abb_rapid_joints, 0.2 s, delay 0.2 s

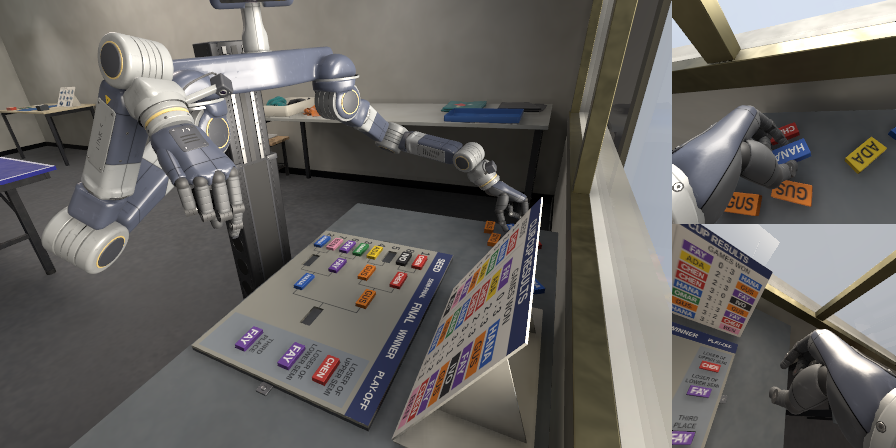R joints 71 71 -35 114 70 -114 21, 400 -350 335, 0 0 -100, 100 -1 0, 17, tips 15 24 124, 15 69 125, 7 43 74, -10 40 66, -22 39 60. L joints 86 58 -94 87 40 -45 60, 524 436 41, 25 -28 -93, -75 -66 0, 12, tips 15 -28 124, 15 -64 125, 6 -45 63, -10 -43 56, -22 -41 51. Torso joints 556. Base. Camera 838 -554 546, -65 62 -44, 71 70 -7
T_ROB_R: MoveAbsJ [70.5,71.4,-35.1,114.2,70.4,-113.8,20.7], vmax, fine, tool0;
T_ROB_R: g_MoveTo 17.4;
T_ROB_R: Set_thumb [15.2,24.0,124.5];
T_ROB_R: Set_index [15.1,69.3,124.9];
T_ROB_R: Set_middle [6.7,43.4,73.9];
T_ROB_R: Set_ring [-9.9,40.2,65.8];
T_ROB_R: Set_little [-21.5,39.3,59.5];
T_ROB_L: MoveAbsJ [85.9,57.5,-93.9,86.9,40.4,-45.4,59.9], vmax, fine, tool0;
T_ROB_L: g_MoveTo 11.5;
T_ROB_L: Set_thumb [15.3,-28.0,123.8];
T_ROB_L: Set_index [15.3,-64.2,125.1];
T_ROB_L: Set_middle [6.5,-45.0,62.8];
T_ROB_L: Set_ring [-9.8,-42.5,55.7];
T_ROB_L: Set_little [-22.0,-41.5,51.1];
Set_torso [556.2];
Set_base [0.0,0.0,0.0];

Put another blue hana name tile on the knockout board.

T_ROB_R: g_MoveTo 17.3;
T_ROB_R: Set_thumb [15.4,24.6,124.0];
T_ROB_R: Set_index [15.7,68.5,124.9];
T_ROB_R: Set_middle [6.6,43.5,74.1];
T_ROB_R: Set_ring [-9.9,40.4,65.8];
T_ROB_R: Set_little [-21.4,39.5,59.2];
T_ROB_L: MoveAbsJ [87.4,64.7,-99.7,85.0,79.7,-38.6,12.4], vmax, fine, tool0;
T_ROB_L: g_MoveTo 0.0;
T_ROB_L: Set_thumb [16.3,-41.0,120.8];
T_ROB_L: Set_index [17.4,-51.7,121.6];
T_ROB_L: Set_middle [6.4,-44.2,63.3];
T_ROB_L: Set_ring [-9.9,-42.9,55.2];
T_ROB_L: Set_little [-21.3,-40.6,51.8];
